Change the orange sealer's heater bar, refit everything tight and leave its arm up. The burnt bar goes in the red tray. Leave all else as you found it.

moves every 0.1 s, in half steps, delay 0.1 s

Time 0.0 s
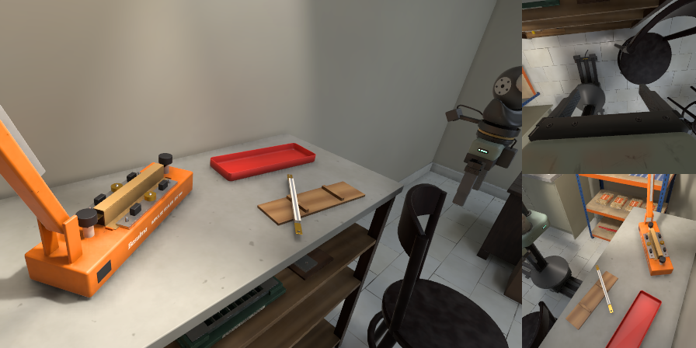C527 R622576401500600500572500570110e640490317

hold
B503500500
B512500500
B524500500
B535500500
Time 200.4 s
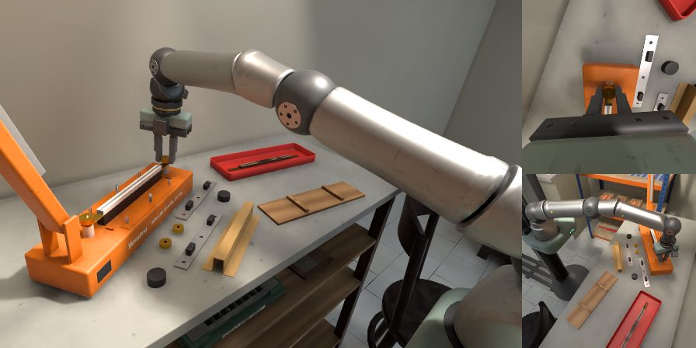C527 R451594436497600503598504479022e522531375

R501500502496608505500
R501500502496610505500
R501500502496610505500
R501500502496608505500
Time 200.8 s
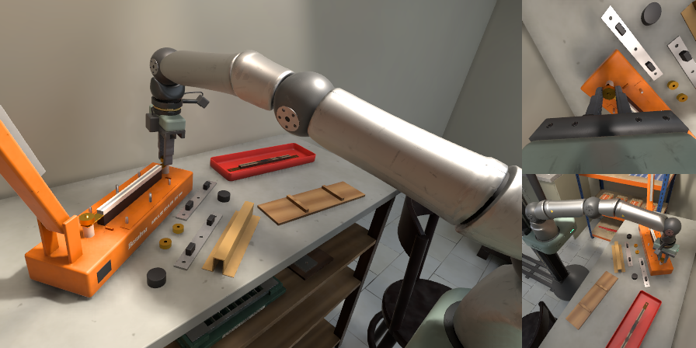C527 R451594436496600503549504413022e521532375

R501500502495602503500
R503500501497562502500
R503500501500522500500
hold
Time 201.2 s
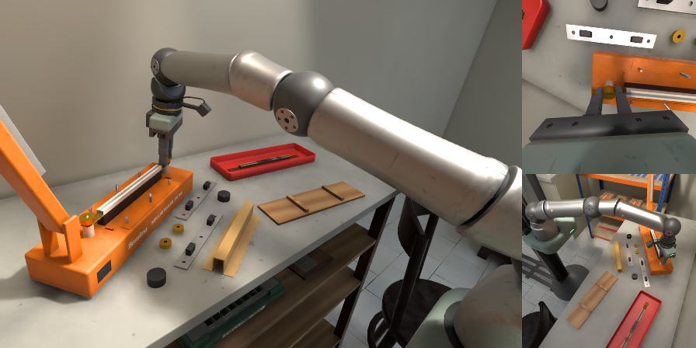C527 R451594436496600503493502400022e521532374

hold
R500500500500500500500
hold
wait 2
R500500500503450498510
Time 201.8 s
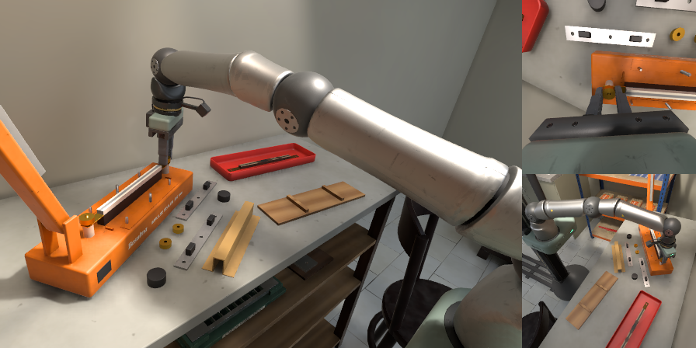C527 R451594436496600503491502400022e521532374

R503500501505402497506
R501500502505386497500
R500500500505386497500
R499502498505388497500
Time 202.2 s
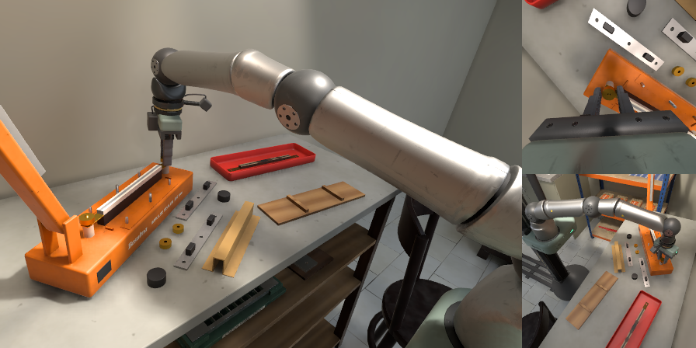C527 R452594437496600503548505413028e521531375

R499498498505388497500
R501500502505386497500
R501500502505388497500
R500500500505388497500
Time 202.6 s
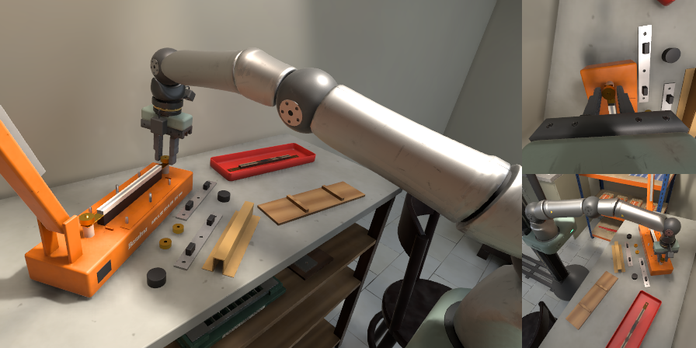C527 R451594437496600503598505481028e522530375

R499500498504388495500
R500500500504386495500
R500500500505386497500
R500498500505388497500
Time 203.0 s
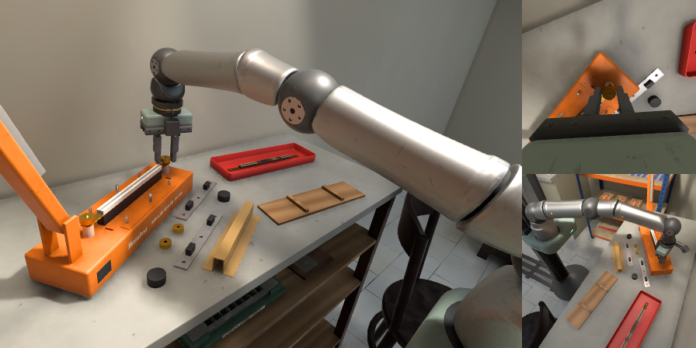C527 R451594436496600503585502553028e523531377

R500500500505388497500
R500502500505388497500
R500498500505388497500
R500498500505386497500
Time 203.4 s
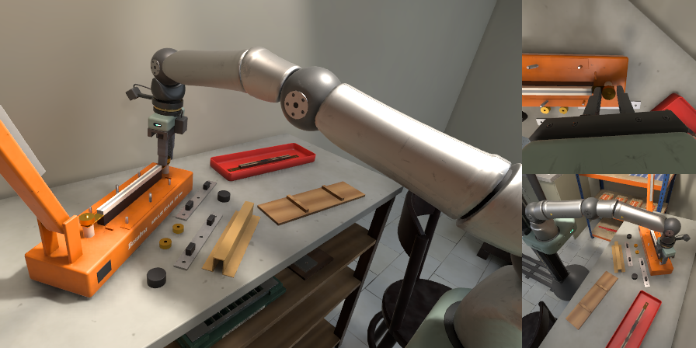C527 R451594437496600503503497600028e524530378

R500500500505386497500
R500500500505388497500
R500500500504388495500
R500500500504388495500
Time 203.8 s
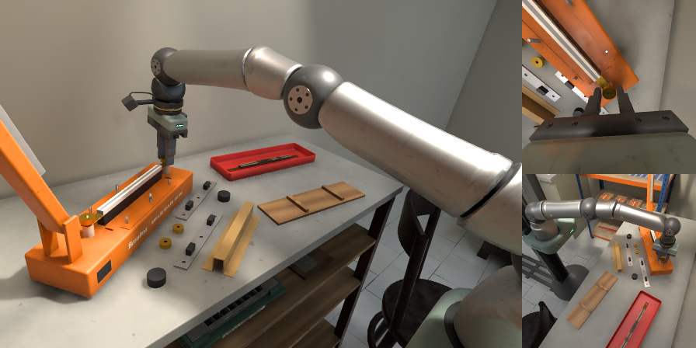C527 R451594437496600503425494566028e525530379

R500500500505388497500
R500500500505388497500
R500500500503394498500
R500502500502434499500
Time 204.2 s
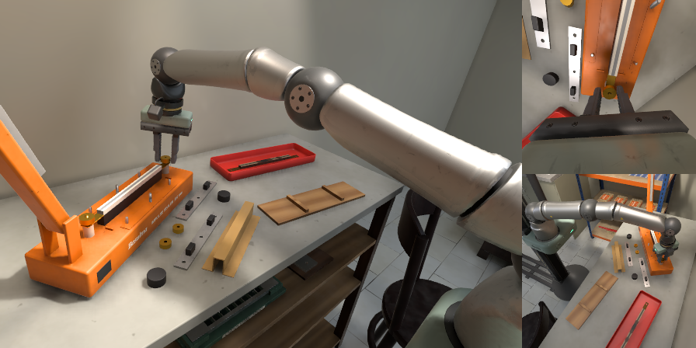C527 R452593437496600503401497486028e526531380

R500500500500486500472
R500500500498546501500
R501500502497592502500
R500500500495610503500
